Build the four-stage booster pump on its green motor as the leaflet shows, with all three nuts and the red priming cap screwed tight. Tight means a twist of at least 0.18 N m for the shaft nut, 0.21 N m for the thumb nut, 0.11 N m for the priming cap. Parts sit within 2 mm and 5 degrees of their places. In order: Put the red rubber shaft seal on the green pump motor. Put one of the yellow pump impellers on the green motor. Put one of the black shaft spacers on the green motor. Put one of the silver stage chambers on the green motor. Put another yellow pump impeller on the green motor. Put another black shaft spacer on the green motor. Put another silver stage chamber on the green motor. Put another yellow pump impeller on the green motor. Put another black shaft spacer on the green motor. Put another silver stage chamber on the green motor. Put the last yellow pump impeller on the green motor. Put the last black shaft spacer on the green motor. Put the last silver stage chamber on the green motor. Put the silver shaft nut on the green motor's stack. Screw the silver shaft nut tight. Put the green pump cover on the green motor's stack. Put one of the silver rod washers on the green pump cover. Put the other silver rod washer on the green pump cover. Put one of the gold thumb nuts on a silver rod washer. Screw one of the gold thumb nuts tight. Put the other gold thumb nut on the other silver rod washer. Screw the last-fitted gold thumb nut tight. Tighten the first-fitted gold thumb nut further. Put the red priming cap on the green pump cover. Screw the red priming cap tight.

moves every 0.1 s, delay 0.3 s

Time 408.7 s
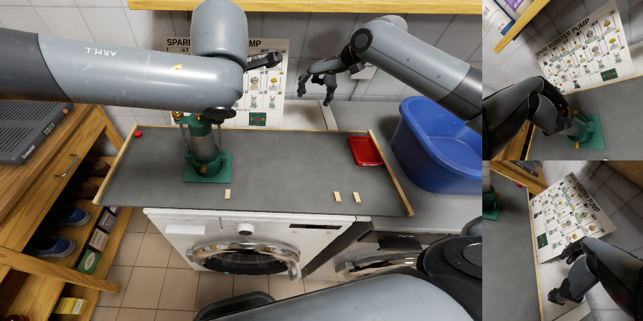C551 R556599389500600500427500568067t516505624i527588625m506589625r487541567e610559293 L485581347500600500532500405019t517472623i525437625m506436624r487460561e408526288 E488552

L499500500500550499500
L499500501500548499500i499508497r500499499
L499500501500547499500
L500500501500548499500e506527514
L500500501500550499500
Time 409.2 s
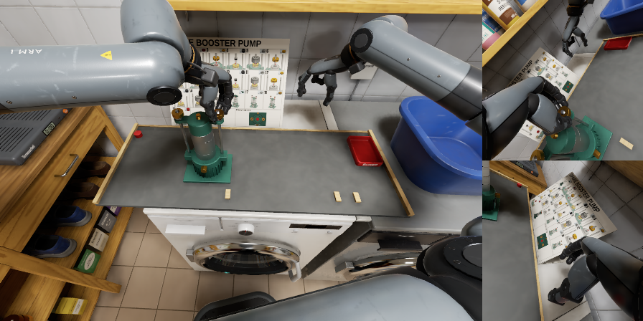C551 R556599389500600500427500568067t516505624i527588625m506589625r487541567e610559293 L485581347499600499442499419018t518471623i525436625m506436624r487459558e394532279 E488552

L499500501499552499500
L500500501499552500500
L501500501500552500500
L500500501500551500500e545501525
L501500500499535500500
